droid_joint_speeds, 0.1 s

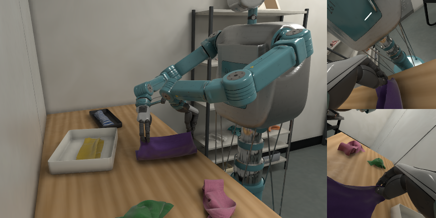R joints 58 19 -65 72 76 -46 -25, 543 -1 121, 1 19 -98, 47 86 17, 0, tips 16 41 123, 22 56 125, 4 56 125. L joints 71 14 -87 81 105 -86 -94, 349 16 130, 0 0 -100, 93 36 0, 0, tips 13 -43 124, 21 -48 125, 3 -44 124. Torso joints 366. Base. Camera 839 913 532, -36 -89 -29, -92 38 -2

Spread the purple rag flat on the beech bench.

[-0.10, -0.19, -0.10, -0.11, -0.38, 0.25, 0.28, 1.00, 0.000, 0.000, 0.000, 0.000, 0.000, 0.000, 0.000, 0.000, 0.000, -0.10, 0.07, -0.06, -0.11, -0.06, -0.08, -0.34, 1.00, 0.000, 0.000, 0.000, 0.000, 0.000, 0.000, 0.000, 0.000, 0.000, 0.000, 0.000, 0.000, 0.00]
